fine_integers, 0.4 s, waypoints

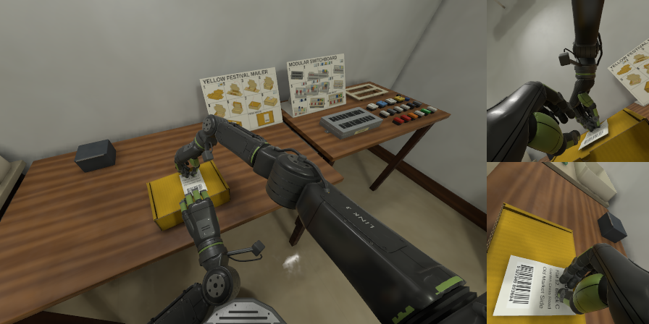R 534 196 92, 0 6 -100, -6 100 6, 6, tips 15 37 124, 21 58 126, 4 57 125, -13 57 122, -28 60 110. L 391 120 139, 79 36 -50, -46 -20 -87, 18, tips 15 -30 125, 21 -63 125, 5 -63 125, -13 -64 122, -27 -66 109. Base. Head 0 45. Camera 100 0 586, 71 0 -71, 0 -100 0
53408,19635,9208,892,-31367,-900,585,1471,3658,12406,2085,5766,12570,383,5719,12496,-1266,5750,12191,-2773,6028,10953,39118,12047,13870,-18159,11824,-6759,1804,1500,-2996,12468,2115,-6305,12511,455,-6294,12505,-1280,-6386,12181,-2739,-6602,10926,0,0,0,-7,7848

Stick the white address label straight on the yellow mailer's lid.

53007,19435,9608,889,-31386,-920,1447,1572,2756,12603,2087,5764,12571,384,5726,12482,-1268,5745,12193,-2767,6025,10955,39518,12247,13670,-18182,11838,-6746,1741,1512,-2990,12466,2112,-6312,12510,458,-6302,12502,-1278,-6331,12188,-2740,-6607,10924,54,10,0,-9,7847
